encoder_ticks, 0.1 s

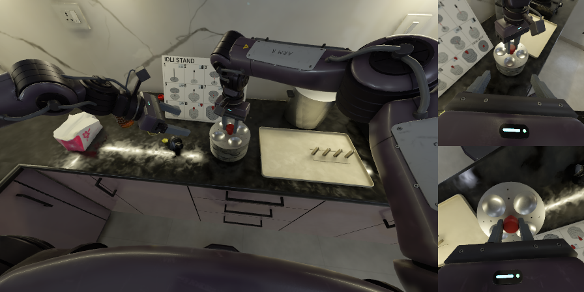R joints 108 -1 -112 61 -79 27 170, 561 12 1012, 0 0 -100, 33 95 0, 32. L joints -30 101 36 127 -37 20 88, 473 165 1114, 38 -66 -64, -87 -50 0, 90. Torso joints 744. Base. Head 6 52. Camera 130 10 1448, 61 7 -79, 11 -99 0
3276,2031,771,2740,1150,2350,3986,32,1707,3203,2463,3495,1624,2272,3051,90,744,0,0,2048,2118,2637

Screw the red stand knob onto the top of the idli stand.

3275,2028,768,2736,1151,2352,3980,45,1707,3204,2463,3494,1625,2272,3052,90,744,0,0,2048,2118,2637
